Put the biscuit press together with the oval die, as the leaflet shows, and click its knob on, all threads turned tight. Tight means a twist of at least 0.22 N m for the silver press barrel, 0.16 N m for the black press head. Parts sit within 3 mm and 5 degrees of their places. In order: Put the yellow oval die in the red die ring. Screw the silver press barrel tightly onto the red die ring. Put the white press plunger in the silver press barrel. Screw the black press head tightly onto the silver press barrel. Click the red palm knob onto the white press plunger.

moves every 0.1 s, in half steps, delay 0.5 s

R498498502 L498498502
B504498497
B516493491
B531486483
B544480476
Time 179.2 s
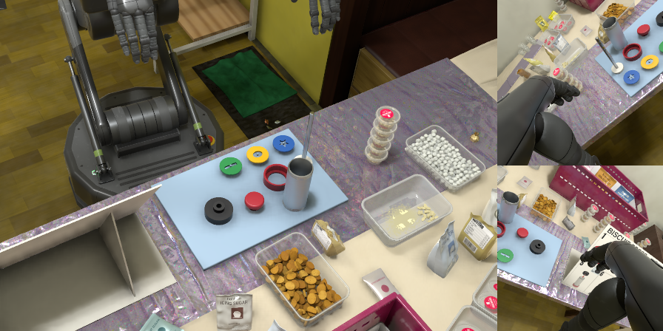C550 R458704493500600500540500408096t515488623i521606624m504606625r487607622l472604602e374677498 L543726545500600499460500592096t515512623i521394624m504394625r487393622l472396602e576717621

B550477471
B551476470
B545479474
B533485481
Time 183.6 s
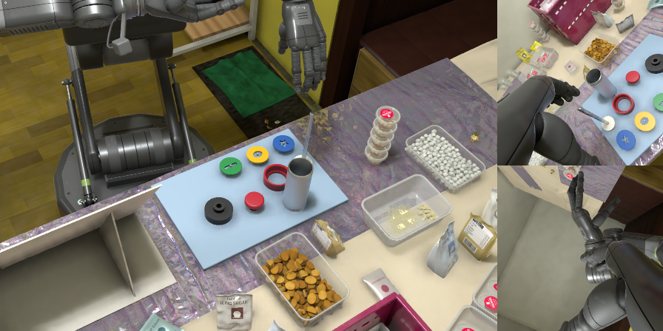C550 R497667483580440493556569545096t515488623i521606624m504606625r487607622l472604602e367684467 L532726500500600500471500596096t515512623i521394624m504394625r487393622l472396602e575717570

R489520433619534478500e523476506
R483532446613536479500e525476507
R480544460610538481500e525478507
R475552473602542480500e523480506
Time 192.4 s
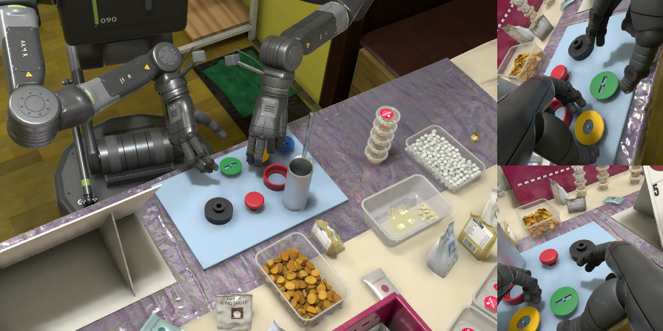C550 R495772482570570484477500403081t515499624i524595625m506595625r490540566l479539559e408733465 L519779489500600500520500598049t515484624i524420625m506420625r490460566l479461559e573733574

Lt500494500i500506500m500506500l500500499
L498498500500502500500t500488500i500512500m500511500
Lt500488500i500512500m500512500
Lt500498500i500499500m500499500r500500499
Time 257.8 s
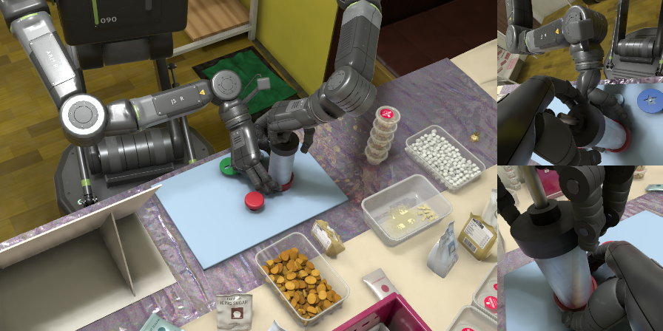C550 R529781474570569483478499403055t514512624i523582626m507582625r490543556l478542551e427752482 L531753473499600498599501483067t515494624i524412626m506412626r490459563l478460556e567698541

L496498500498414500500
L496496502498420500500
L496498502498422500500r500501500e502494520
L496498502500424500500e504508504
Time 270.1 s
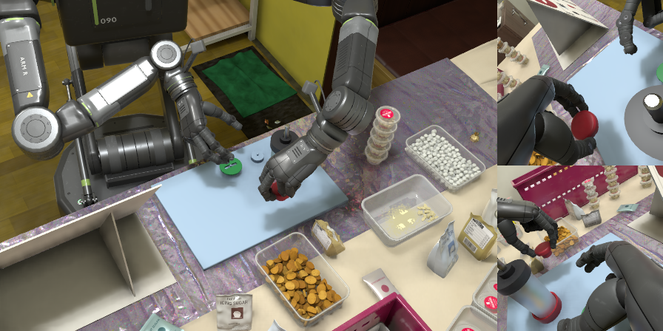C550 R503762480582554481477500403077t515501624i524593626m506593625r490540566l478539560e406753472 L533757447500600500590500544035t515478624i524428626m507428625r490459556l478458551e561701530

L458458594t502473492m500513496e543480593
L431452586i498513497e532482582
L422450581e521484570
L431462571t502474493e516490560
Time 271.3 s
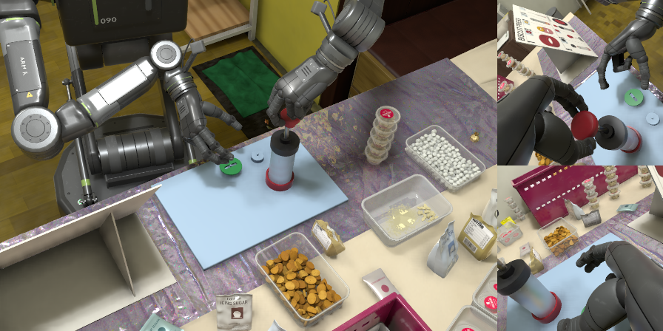C550 R503762480582554481477500403077t515501624i524593626m506593625r490540566l478539560e406753472 L531733473500600500590500544034t515478624i524429625m506429625r490457556l478458551e570694555

L500512502502500502500t502477493i498512497
L500516502
L500514502
Lt502475493i498513497m499513496
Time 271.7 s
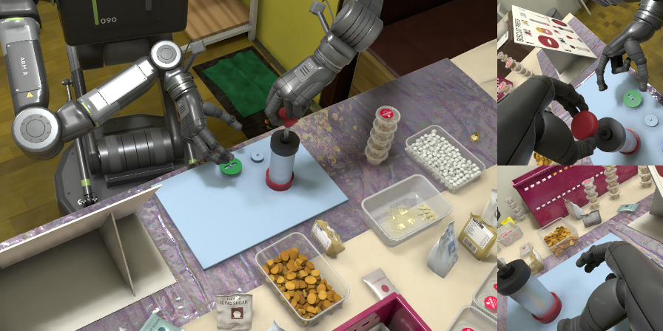C550 R503762479582554481477500403077t515501624i524593626m506593625r490540566l478539560e406753472 L531733473500600500590500544035t515478624i524429625m507428625r490457556l478458551e570694555

Lt502474493
Lt502473492m499513495
hold
Lt502475493
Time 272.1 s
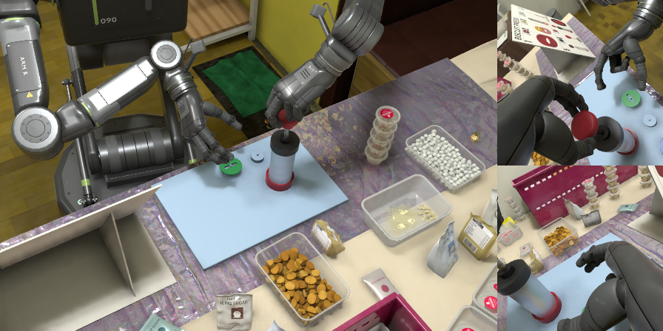C550 R503762480582554481477500403077t515501624i524593626m506593625r490540566l478539560e406753472 L531735473499600501590500544034t515478624i524429625m507428625r490457556l478458551e571695555

L496504502m500512496
L496512502
L498518502
L500518502
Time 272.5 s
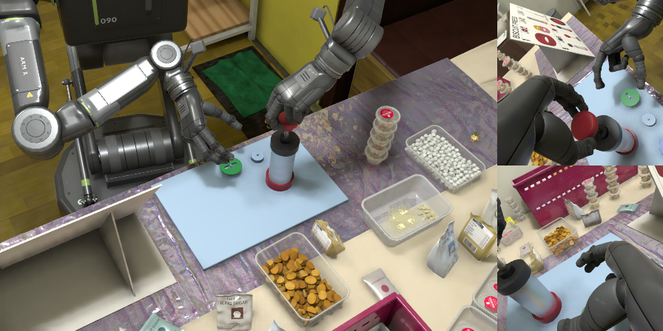C550 R503762480582554481477500403077t515501624i524593626m506593625r490540566l478539560e406753472 L531736473499600501590500544034t515478624i524429625m506429625r490457556l478458551e571695555

L498520502
L500526500
L500528500
L500526502t503472492i498514497m500513496
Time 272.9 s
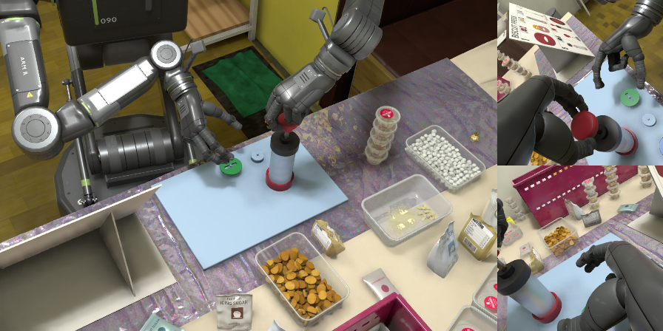C550 R503762480582554481477500403077t515501624i524593626m506593625r490540566l478539560e406753472 L531738473499600501590500544034t515478624i524429625m506429625r490457556l478458551e571696555

L500526502t503468490i498515496m500514495
Lt503466489i498516496m500515495
Li498517496
L500522502t504465488m499516495
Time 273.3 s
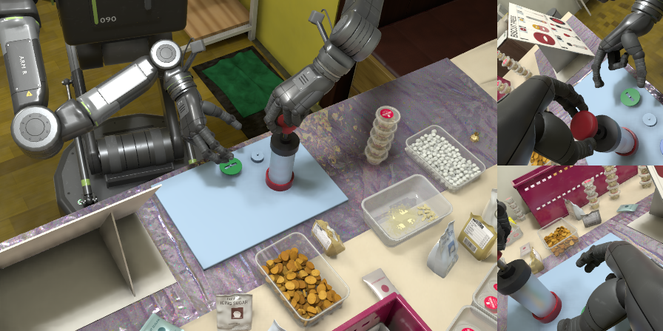C550 R503761480582554481477500403077t515501624i524593626m506593625r490540566l478539560e406753472 L531738473499600500590501544034t515478624i524429625m506429624r490457556l478458551e571697555

L500510502
L500496502t503466489i498516496m500515495e498492502
L500482500t503468490i498516496
L498468502t503470491i498515496m500514496
L496458504t502474493i498513497m499513496
L496460504t502477494i499512497m499511496
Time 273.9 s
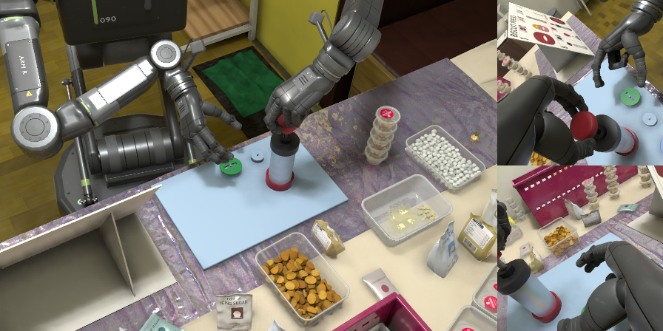C550 R503762480582554481477500403077t515501624i524593626m506593625r490540566l478539560e406753472 L531738473499600500590501544034t515478624i524430625m505429624r490457556l478458551e571697555

L498474502t502479495i499510498m500510497
L498488500t502481495m501509497
Li499509498
Lm500509497
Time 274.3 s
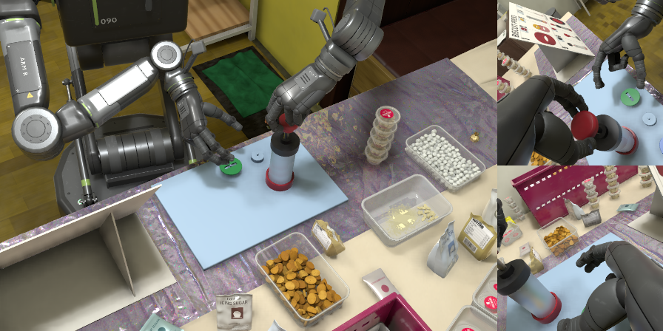C550 R503762479582554481477500403077t515501624i524593626m506593625r490540566l478539560e406753472 L531735473499600501590500544034t515478624i524429625m506429625r490457556l478458551e571694555

R498498502 Lt501477494i498511497m499511496
L498508502t502474493i498513497m499512496
L498528502m500513496
L498538502t502473492i499514496
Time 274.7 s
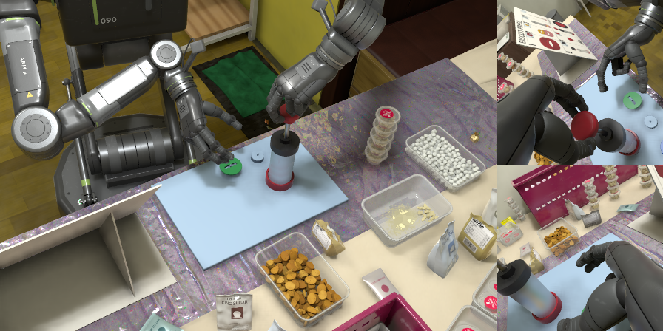C550 R503762480582554481477500403077t515501624i524593626m506593625r490540566l478539560e406753472 L531731473499600501590500544035t515478624i524429625m506429625r490457556l478458551e570694555

L498534502
L498520502
Lt502474493i498512497
hold
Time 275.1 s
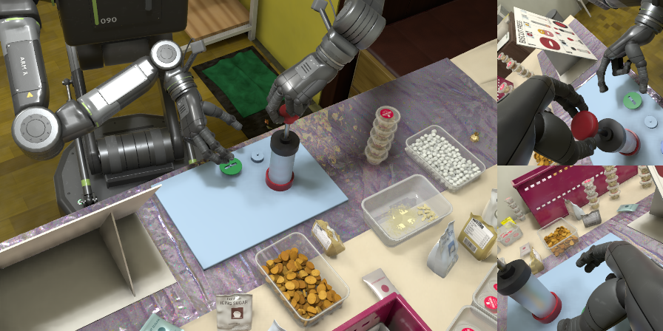C550 R503761480582554481477500403077t515501624i524593626m506593625r490540566l478539560e406753472 L531732473499600501590500544034t515478624i524429625m506429625r490457556l478458551e571694555

hold
Lt502476493m499511496
Lt501482496i499509498m500509497
Lt500494499i500503499m500503499
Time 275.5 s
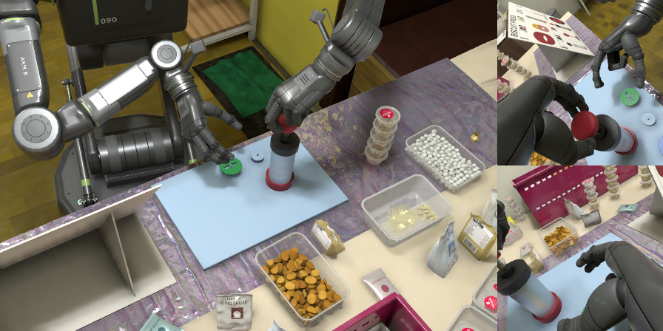C550 R503761480582554481477500403077t515501624i524593626m506593625r490540566l478539560e406753472 L531738473499600501590501544034t515478624i525429625m506429625r490457556l478458551e571697555

Lt500501500i500499500m500499500
Lt500501500i500499500m500499500
Lt500501500i500498500m500498500
Lt500502500i500498500m500498500
L498494500t500505500i500494500m500494500r500501501l500501501e496488498
L498470502t500510500i499489500m500489500r500501502l500500503e496484500
L501440506t500510500i499489500m500489500r500502506l500501503e494478497
L518430524r500501504l501503504
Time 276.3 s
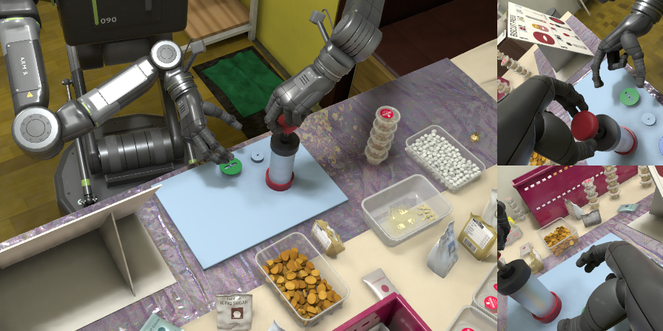C550 R503762480582554481477500403077t515501624i524593626m506593625r490540566l478539560e406753472 L531738473499600501590500544039t515481624i525427625m506427625r490457556l478458551e571697555

L538432544t500503500r500503504l501502505
L554454562r500502503l500500503
L560470566r500501503l500499503
L551484557l500500502
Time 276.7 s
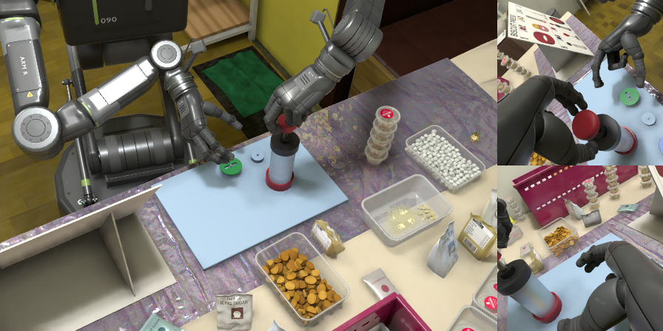C550 R503762480582554481477500403077t515501624i524593626m506593625r490540566l478539560e406753472 L531733474499600501590500544057t515489624i524417625m506417625r490458558l478459553e571694555

L536488542r500500502
L516494522r500499501
L503496508r500499501
Lr500499501
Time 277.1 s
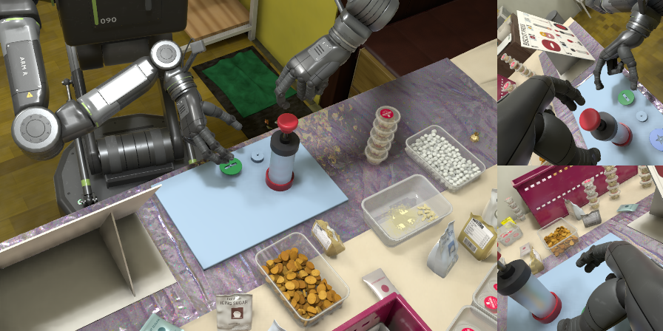C550 R503761480582554481477500403077t515501624i524593626m506593625r490540566l478539560e406753472 L541723484499600501590501544063t515492624i524415625m506414625r490461563l478460558e573695565

hold
hold
hold
hold
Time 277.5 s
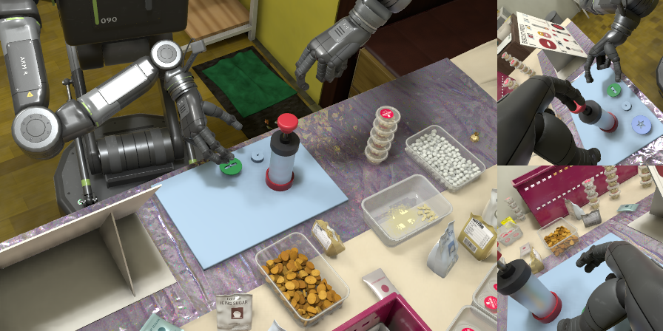C550 R503762480582554481477500403077t515501624i524593626m506593625r490540566l478539560e406753472 L546722490499600501590501544063t515492624i524415625m506414625r490460565l478461559e573697569

hold
hold
hold
hold
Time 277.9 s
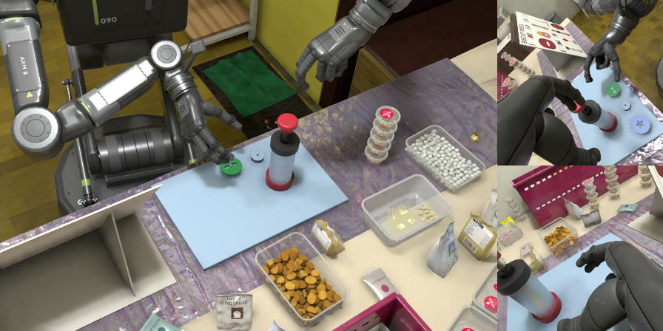C550 R503762480582554481477500403077t515501624i524593626m506593625r490540566l478539560e406753472 L546722490499600501590500544063t515492624i524415625m506414625r490460566l478461559e573697569

hold
hold
hold
hold
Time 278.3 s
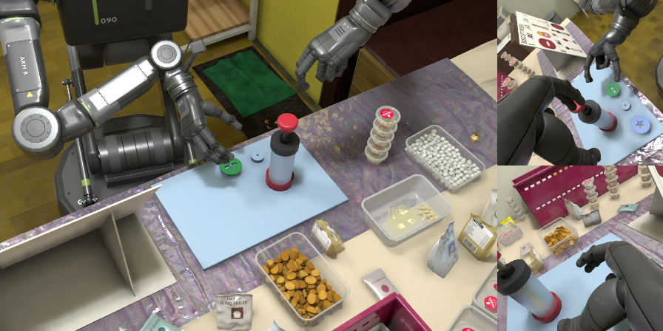C550 R503762480582554481477500403077t515501624i524593626m506593625r490540566l478539560e406753472 L546722490499600501590500544063t515492624i524415625m506414625r490460566l478461559e573697569

done
